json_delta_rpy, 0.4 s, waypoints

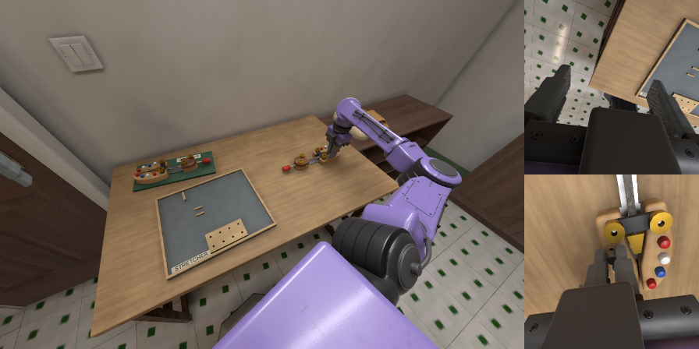R 375 -669 61, 0 0 -100, 96 -28 0, 12. L 600 240 317, 0 0 -100, 0 -100 0, 94. Base. Head -39 49. Camera 111 -49 594, 51 -41 -75, -63 -78 0

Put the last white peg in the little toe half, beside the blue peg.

{"right": {"position": {"x": 0.2, "y": -0.4, "z": -10.1}, "rotation": {"roll": 0.0, "pitch": -0.1, "yaw": 0.0}, "grip": 0.00}, "base": {"forward": 0.0, "left": 0.1, "turn_left": 0.0}, "head": {"pan": 0.1, "tilt": 0.0}}
